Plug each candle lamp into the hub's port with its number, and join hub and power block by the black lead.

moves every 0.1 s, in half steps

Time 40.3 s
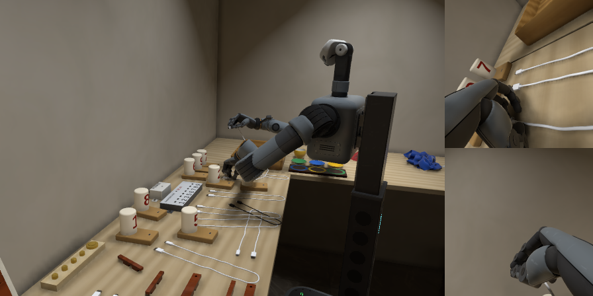C515 R518590683429537440432444547000t518541623i524551624m506555625r487542557e656606697 L516654659479597493551505414006t517470607i525437609m506456575r487460567e531603551

L498472500500504498500t500505500
L489462498501508494500
L476466495501518487500t500502500
L466476493502528483500e470454474
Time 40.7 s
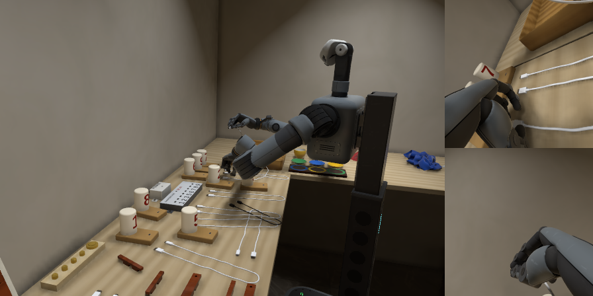C515 R518590683429537440432444547000t518541623i524551624m506555625r487542557e656606697 L513648659483598495545503411014t517474607i526433609m506456575r487460567e528599549

L457482493503534479500e468448476
L451488492503532477500
L451492492502528481500
L464492494503520487500
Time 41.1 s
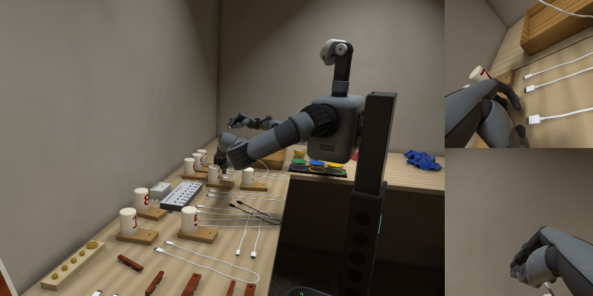C515 R518590683429537441432444547000t518541623i524551624m506555625r487542557e656606697 L505645658496600499525500403014t517475607i526433609m506456575r487460567e522589545

L483496498503510493500
hold
hold
hold
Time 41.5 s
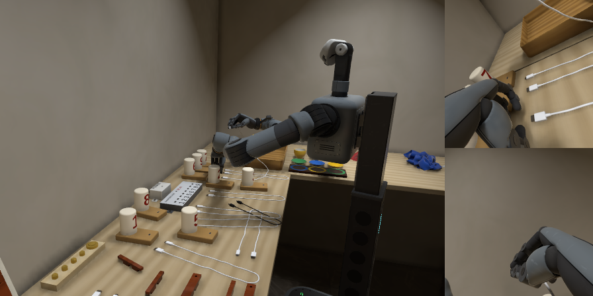C515 R518590683429537440432444547000t518541623i524551624m506555625r487542557e656606697 L502645657500600500519500402014t517475607i526433609m506456575r487460567e521587545

L512514506500506500500
L521528510500512500500
L523534509500514500500
L520532508500514500500
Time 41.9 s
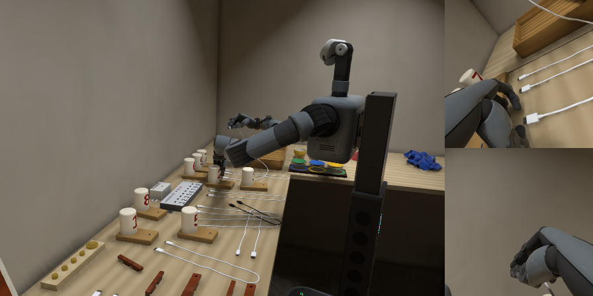C515 R518590683429537441432444547000t518541623i524551624m506555625r487542557e656606697 L505649659500600500512500401014t517475607i526433609m506456575r487460567e522588547

L512528506500510500500
L505522503500508500500
L502512500
hold
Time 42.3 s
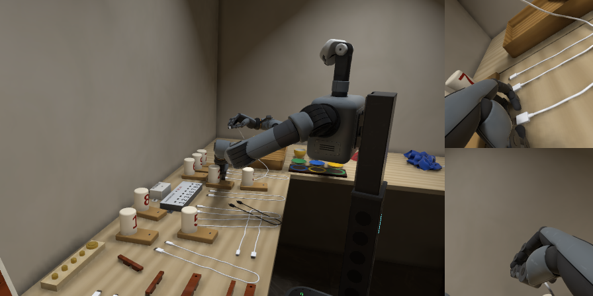C515 R518590683429537441432444547000t518541623i524551624m506555625r487542557e656606697 L507654660500600500505500400014t517475607i526433609m506456575r487460567e523590549

hold
L500500500
hold
L500502500
L500504500
L502506500
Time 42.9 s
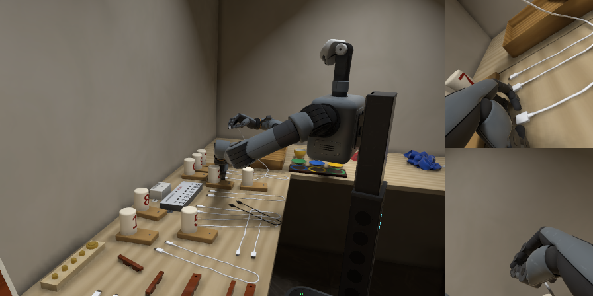C515 R518590683429537440432444547000t518541623i524551624m506555625r487542557e656606697 L507654660500600500506500400014t517475607i526433609m506456575r487460567e523590549

L502504500t500498500i500503500
L500504500t500495500i500505500
L500506500
Li500505500
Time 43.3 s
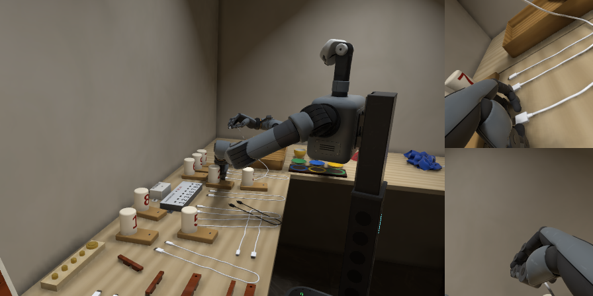C515 R518590683429537440432444547000t518541623i524551624m506555625r487542557e656606697 L507655660500600500505500400009t517471607i525437608m506456575r487460567e523590549

Li500504500
Lt500498501i499504501
Lt500498501i500504501
L500506498t500502500i500500501
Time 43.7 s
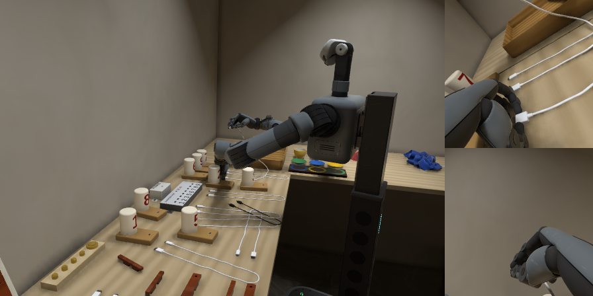C515 R518590683429537440432444547000t518541623i524551624m506555625r487542557e656606697 L507654660500600500505500400005t517470608i525441609m506456575r487460567e523590549

Lt501498499i500503498m500500499r500500499
Lt501493497i499506496m500500497r500500497
Lt501490496i499508495
Lm500500497r500500497
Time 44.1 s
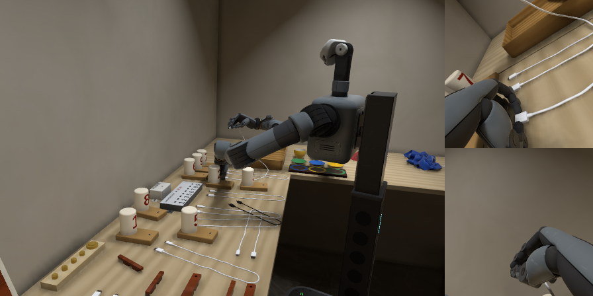C515 R518590683429537440432444547000t518541623i524551624m506555625r487542557e656606697 L507655660500600500505500400003t517469606i525442608m506456572r487460564e523590549

Lt501490497i499510496m500500497r500500497
Lm500500497r500500497
Lt502491497m500500497r500500497
Li499510495m500500497r500500497
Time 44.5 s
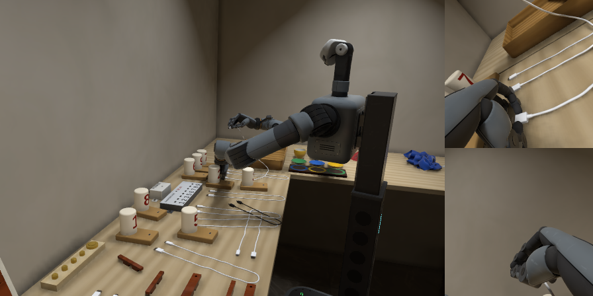C515 R518590683429537440432444547000t518541623i524551624m506555625r487542557e656606697 L507655660500600501505501400003t516468606i525442609m506456568r487460560e523590549

hold
L499504496m500500497r500499498
L499494496
L500478498
